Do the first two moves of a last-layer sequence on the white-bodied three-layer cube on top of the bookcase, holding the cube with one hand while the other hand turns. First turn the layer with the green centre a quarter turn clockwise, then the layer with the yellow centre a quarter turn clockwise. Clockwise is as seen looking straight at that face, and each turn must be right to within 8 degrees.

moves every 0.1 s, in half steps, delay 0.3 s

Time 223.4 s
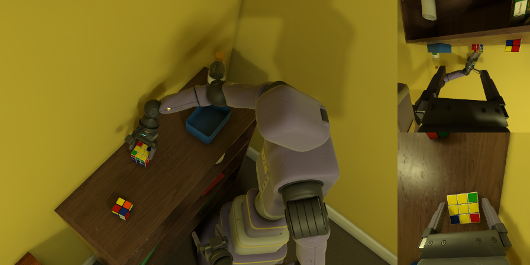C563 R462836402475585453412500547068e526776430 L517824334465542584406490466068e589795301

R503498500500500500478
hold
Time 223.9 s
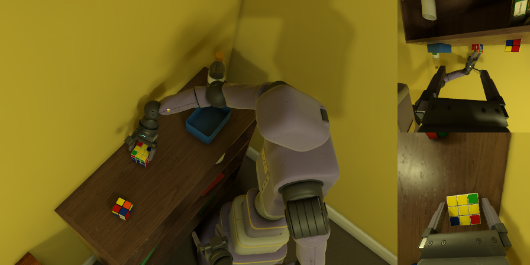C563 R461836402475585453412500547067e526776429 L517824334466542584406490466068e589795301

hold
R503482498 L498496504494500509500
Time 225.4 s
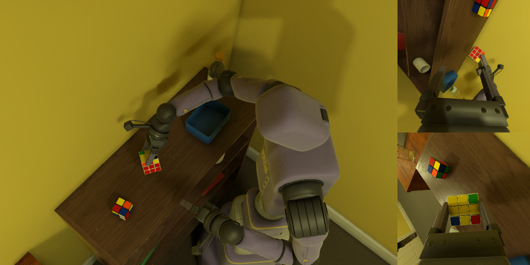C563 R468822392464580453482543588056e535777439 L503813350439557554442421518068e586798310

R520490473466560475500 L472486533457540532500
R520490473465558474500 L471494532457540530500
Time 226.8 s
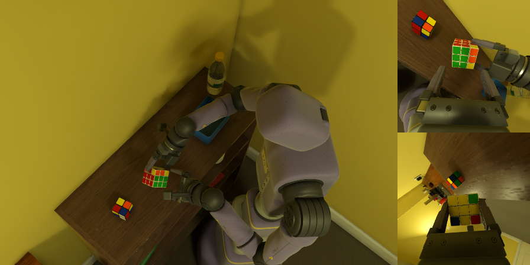C563 R476817380450573453574564522056e546788433 L488809367435559548518451585068e560798309

hold
L503498498
hold
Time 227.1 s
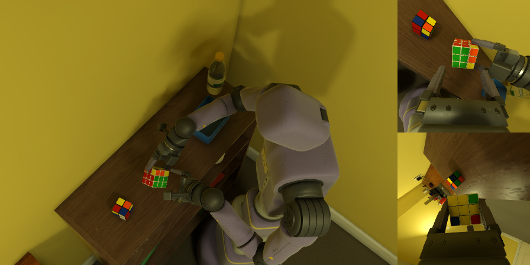C563 R476817380450573453574564522056e546788433 L489809367435559548518451585068e560798308

hold
L494506505
L484514512
L478518517
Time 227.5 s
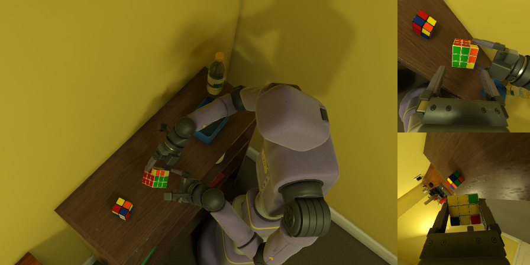C563 R476817380450573453574564522056e546788433 L489809367435559548518451585068e560798308

L474520519
L478520517
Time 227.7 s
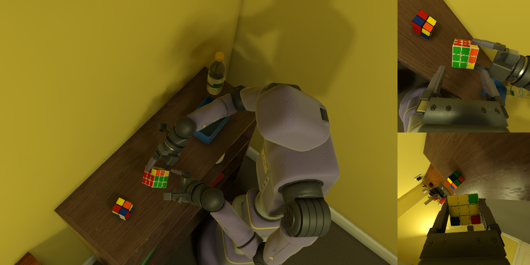C563 R476817380450573453574564522056e546788433 L489809367435559548518451585068e560798309

L482516513
L489510508
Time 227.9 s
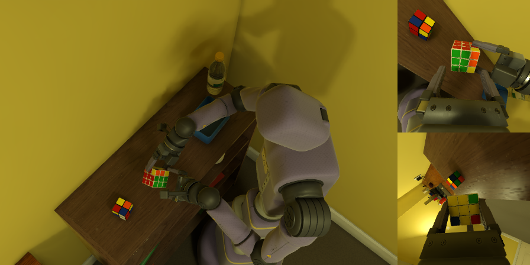C563 R476817380450573453574564522056e546788433 L485812369435559548518451585068e558798311

L494504502500498500500
L498500501
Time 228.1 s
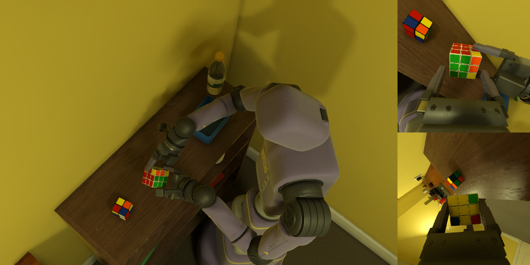C563 R476817380450573453574564522056e546788433 L482815371435559548518451585068e556797313

hold
hold
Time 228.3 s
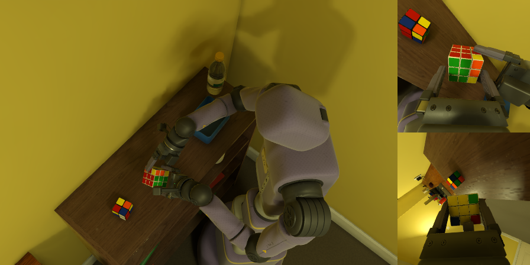C563 R476817380450573453574564522056e546788433 L480816373435559548518451585068e555797315

L503498498500500500478
hold
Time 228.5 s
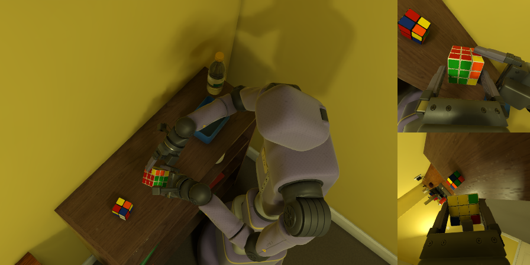C563 R476817380450573453574564522056e546788433 L480816373434559547517451585068e554797315

hold
hold
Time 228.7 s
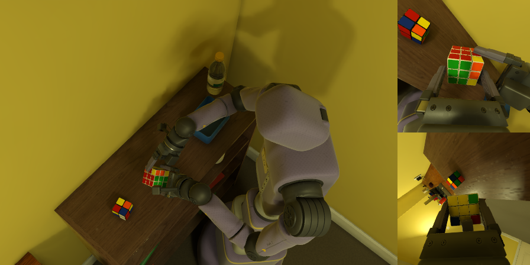C563 R476817380450573453574564522056e546788433 L480816373434559547517451585068e554797316

L502500499
hold
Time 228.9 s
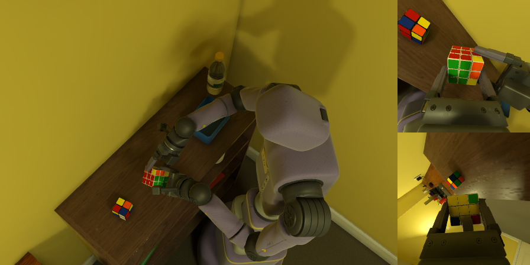C563 R476817380450573453574564522056e546788433 L480816373434559547517451585057e554797315

hold
L503498498495504504500
L503500498489510508500
L500500497481518514500
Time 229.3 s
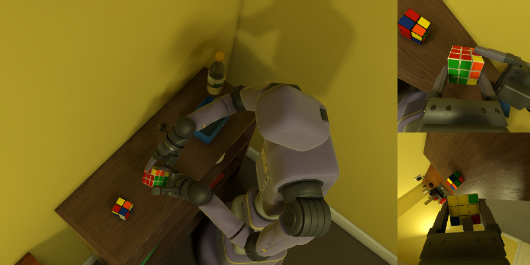C563 R476818380450573453574564522056e546788433 L480817373434559547517451585056e554797315

L500500497474524519500
L502500496471526522500
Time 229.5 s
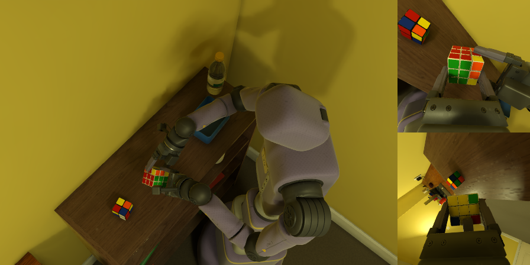C563 R476818380450573453574564522056e546788433 L480816373434559547519452586056e554797315

L502498496470528523500
L500498497467528522500
